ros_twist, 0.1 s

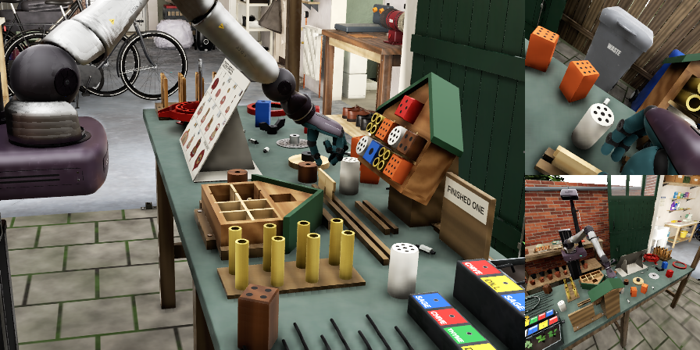R 674 274 102, 10 10 -99, 100 1 10, 18, tips 15 30 125, 23 63 126, 6 63 126, -10 41 66, -22 39 60. Base. Camera 158 -1192 561, 23 92 -31, 97 -23 2

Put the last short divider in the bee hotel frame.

twist: {linear: {x: 0.003, y: 0.001, z: -0.020}, angular: {x: 0.00, y: 0.00, z: 0.00}}
gripper: {position: 0.018}
thumb: {thumb_x: 0.000, thumb_y: 0.000, thumb_z: 0.000}
index: {index_x: 0.000, index_y: 0.000, index_z: 0.000}
middle: {middle_x: 0.000, middle_y: 0.000, middle_z: 0.000}
ring: {ring_x: 0.000, ring_y: 0.000, ring_z: 0.000}
little: {little_x: 0.000, little_y: 0.000, little_z: 0.000}
cmd_vel: {linear: {x: 0.000, y: 0.000}, angular: {z: 0.00}}
